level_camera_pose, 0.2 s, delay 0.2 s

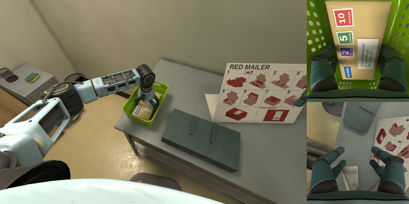R 410 266 148, 0 100 0, 3 0 100, 60, tips 19 -38 131, 19 38 131, -19 38 131, -19 -38 131. L -35 576 397, 0 100 0, 92 0 -40, 102, tips 19 59 132, 19 -59 132, -19 -59 132, -19 59 132. Base. Head 10 54. Camera 1395, 0 81 58, 100 0 0
R602567287500600500503500600060t500500500i500500500m500500500r500500500 L491644349500600500592500460102t500500500i500500500m500500500r500500500 B500500500 E500500

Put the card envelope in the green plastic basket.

L491628349500600500592500460107t500502499i500498499m500497499r500503499
